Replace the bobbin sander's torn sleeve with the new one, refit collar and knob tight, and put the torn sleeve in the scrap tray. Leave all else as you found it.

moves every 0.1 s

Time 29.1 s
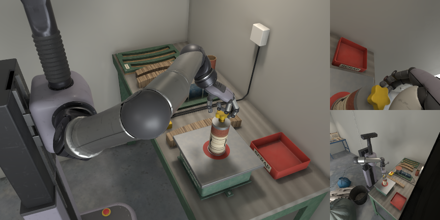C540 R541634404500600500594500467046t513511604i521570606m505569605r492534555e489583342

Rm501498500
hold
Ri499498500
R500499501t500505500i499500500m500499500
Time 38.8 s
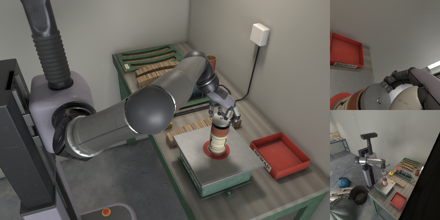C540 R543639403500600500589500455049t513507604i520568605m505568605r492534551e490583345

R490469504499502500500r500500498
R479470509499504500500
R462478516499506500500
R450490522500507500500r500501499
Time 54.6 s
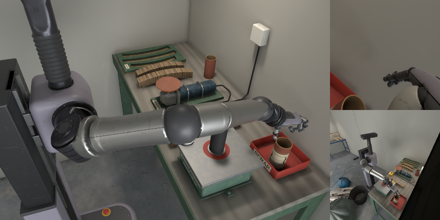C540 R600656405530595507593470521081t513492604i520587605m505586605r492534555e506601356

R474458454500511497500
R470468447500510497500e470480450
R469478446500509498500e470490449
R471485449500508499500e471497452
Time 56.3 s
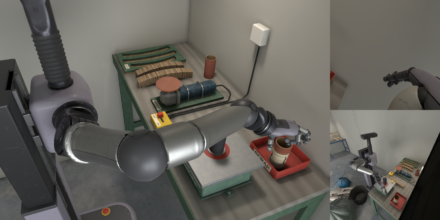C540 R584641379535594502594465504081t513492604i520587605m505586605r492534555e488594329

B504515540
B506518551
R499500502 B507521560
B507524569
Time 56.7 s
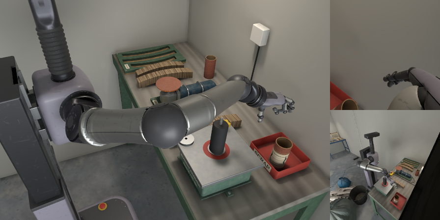C540 R585641414534594507592465519081t513492604i520587605m505586605r492534555e497594347

B507527575
B508529579
B509530581
B509530582
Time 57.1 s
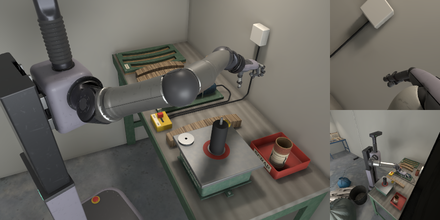C540 R577641465532594515585465539081t513492604i520587605m505586605r492534555e507594379

B508529582
B507528579
R498498499 B507527574
B507524567
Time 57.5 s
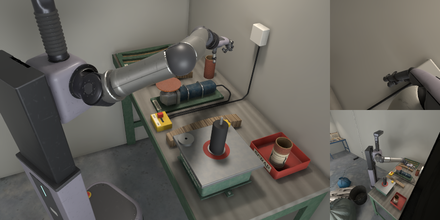C540 R558641511528594521574465557081t513492604i520587605m505586605r492534555e509594413

B507521558
B506517549
B504514538
B503510527
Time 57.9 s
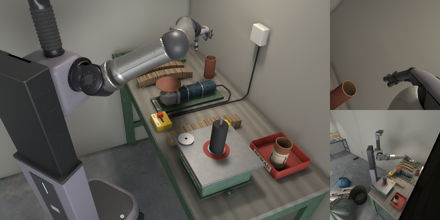C540 R543641537525594524566465566081t513492604i520587605m505586605r492534555e506594435

B502505515
hold
hold
hold
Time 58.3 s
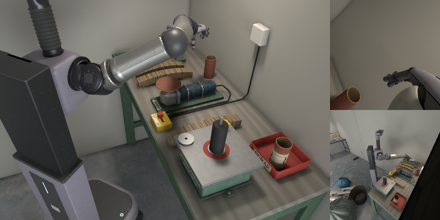C540 R541641539524594525565465567081t513492604i520587605m505586605r492534555e505594439

hold
hold
hold
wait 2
R503502505
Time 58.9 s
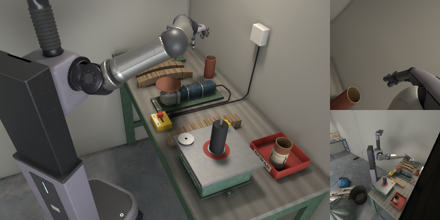C540 R541641540524594525565465567081t513492604i520587605m505586605r492534555e505594439

R509506512
R519513523
R528519532
R535525539
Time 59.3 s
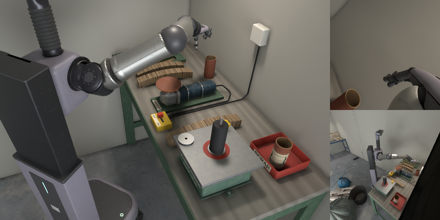C540 R546644545524594525565465567081t513492604i520587605m505586605r492534555e505595446

R537530541
R533537536
R526543529
R517545519
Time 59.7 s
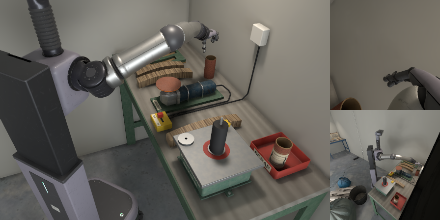C540 R558656558524594525565466568081t513492604i520587605m505586605r492534555e504603464

R509543511
R504537505
R500532501
R500528500
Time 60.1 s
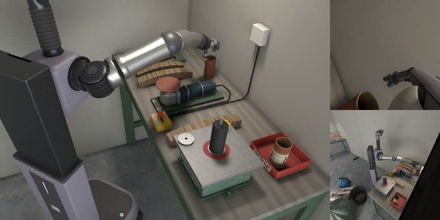C540 R560669560524594525565465567081t513492604i520587605m505586605r492534555e503611470

R499526500
R499522500
R499516500
R498509499
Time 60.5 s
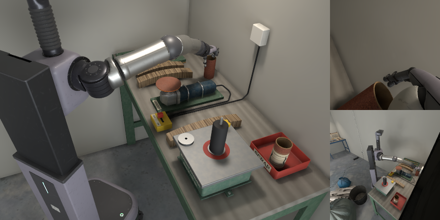C540 R560677561524594525565465567081t513492604i520587605m505586605r492534555e503615472

hold
hold
R499499499
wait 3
Rt500507501i500497500m500496500
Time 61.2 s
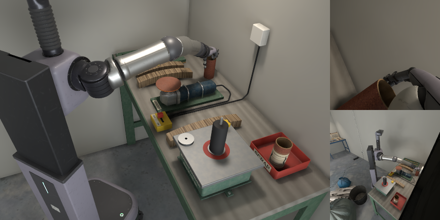C540 R560679560524594525565465567081t513492604i520587605m505586605r492534555e503616472

Ri500496500m500495500
Rt500506500i500496500
Rt500504500i500496500m500495500
Rt500504500i500495500m500495500
Rt500505500m500495500
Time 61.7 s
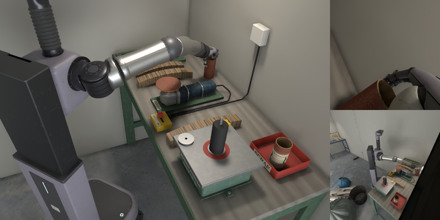C540 R560679560524594525565465567066t513501605i520580605m505579605r492534555e503616472

Rt500505500i500496500m500495500
Rt500504500i500495500m500495500
Rt500504500m500495500
Rt500504500i500496500m500495500
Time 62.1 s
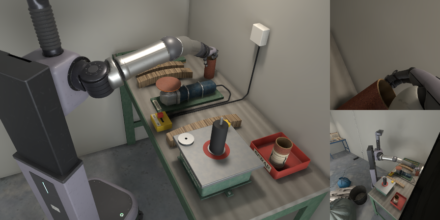C540 R560679560524594525565465567057t513505605i520574605m505574605r492534555e503616472

Rt500499500i500495500m501500500
Rt500502500i500499500m500499500
Rt500507500i500498500m500497499r500500499
Rt500514499i499497500m500494499r500500497
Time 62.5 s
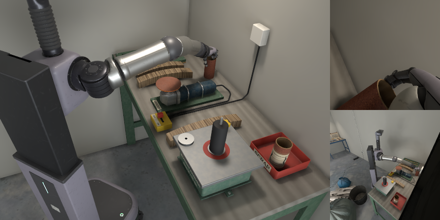C540 R560679560524594525565465567056t513505605i520573605m505573605r492534555e503616472

R499498500t500514499i499495500m500494499
R499491500t500514499i499493500m500492499
R499481500i500492500r500500498
R498468499t501514499r500500498e501484492
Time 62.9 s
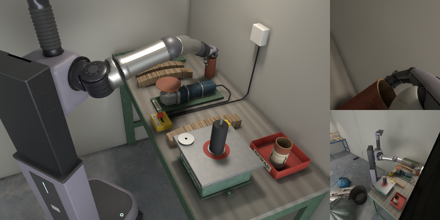C540 R561677561524594525565465567052t513507604i520572605m505572605r492534552e503615472

R496457499i500494500r500500498
R491445498500501501500
R484437496499502501500i499494500r500500498
R474435493498503501500
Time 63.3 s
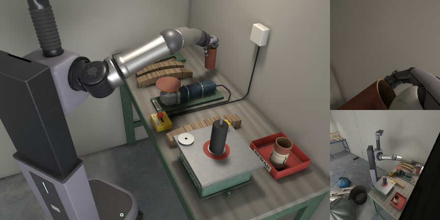C540 R559661560524594525566466567052t513507604i520571605m505572605r492534550e503606468

R465438491498503501500
R456444489498503502500r500501498
R449450487499503502500
R443456485499503502500
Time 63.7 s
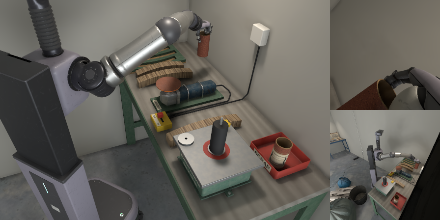C540 R546642557523595522569468565052t513507604i520571605m505572605r492535548e500593460

R440461484499503501500
R438463484498503501500r499501499
R437465485
R437465485498502502500
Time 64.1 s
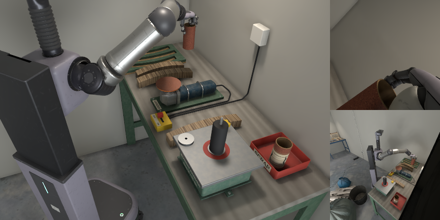C540 R526630552523595520571470563052t513507604i520571605m505572605r491536547e495583453

R437465485498502502500e483477487
R437465484498503502500e482478489
R438466485498503501500
R441467485499503501500
